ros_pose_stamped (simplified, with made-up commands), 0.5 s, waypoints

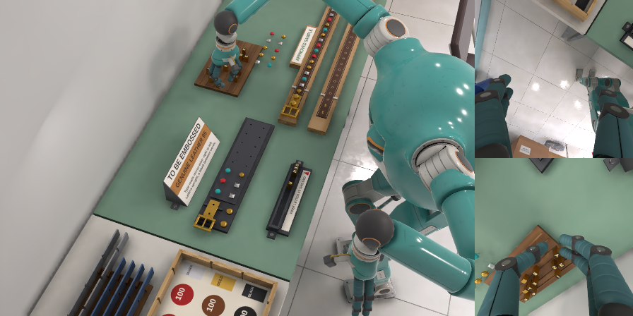R 559 -313 87, 2 0 -100, 92 38 2, 17, tips 0 -17 145, 12 16 146, -12 17 146. L 330 480 235, 0 0 -100, 0 -100 0, 126, tips 0 75 145, 12 -74 147, -12 -74 147. Base. Camera 634 978 1394, -5 -60 -80, -100 9 0
right_pose: {position: {x: 0.5585, y: -0.3131, z: 0.0868}, orientation: {x: 0.557, y: 0.831, z: 0.005, w: 0.010}}
right_gripper: {position: 0.0167}
right_thumb: {thumb_x: 0.0000, thumb_y: -0.0174, thumb_z: 0.1453}
right_index: {index_x: 0.0115, index_y: 0.0163, index_z: 0.1464}
right_middle: {middle_x: -0.0115, middle_y: 0.0165, middle_z: 0.1464}
left_pose: {position: {x: 0.3302, y: 0.4795, z: 0.2347}, orientation: {x: 1.000, y: 0.001, z: 0.001, w: 0.000}}
left_gripper: {position: 0.1261}
left_thumb: {thumb_x: 0.0000, thumb_y: 0.0751, thumb_z: 0.1454}
left_index: {index_x: 0.0115, index_y: -0.0741, index_z: 0.1465}
left_middle: {middle_x: -0.0115, middle_y: -0.0741, middle_z: 0.1465}
base: {forward: 0.0000, left: 0.0000, turn_left: 0.000}

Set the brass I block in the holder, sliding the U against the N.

right_pose: {position: {x: 0.6062, y: -0.4089, z: 0.0703}, orientation: {x: 0.709, y: 0.705, z: 0.006, w: 0.016}}
right_thumb: {thumb_x: 0.0000, thumb_y: -0.0175, thumb_z: 0.1453}
right_index: {index_x: 0.0115, index_y: 0.0160, index_z: 0.1464}
right_middle: {middle_x: -0.0115, middle_y: 0.0162, middle_z: 0.1465}
left_pose: {position: {x: 0.3303, y: 0.4796, z: 0.2344}, orientation: {x: 1.000, y: 0.001, z: 0.000, w: 0.000}}
base: {forward: -0.0001, left: -0.0001, turn_left: 0.000}
